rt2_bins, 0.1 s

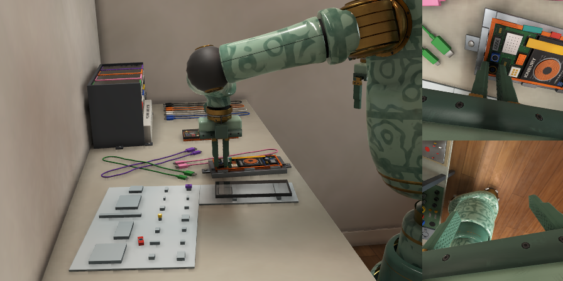R 379 -255 890, -1 0 -100, 0 -100 0, 110. L 492 257 797, 0 0 -100, -57 -82 0, 14. Base. Camera -504 1121 1285, 73 -61 -31, -65 -76 -3

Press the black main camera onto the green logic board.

0 128 128 128 128 128 128 0 128 128 126 128 128 128 237 128 128 128
